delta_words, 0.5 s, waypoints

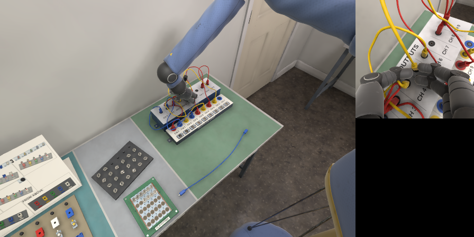R 6 830 809, 12 83 55, 92 11 -38, 6, tips 0 -16 159, 15 15 160, -15 11 158. Base. Camera 921, -3 79 62, 100 4 0

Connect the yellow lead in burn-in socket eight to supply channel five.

R right 2 up 23 away 8 tipnear 32 cw 7 tipleft 11 open 11t500495500i500503500m500507502 B500500500
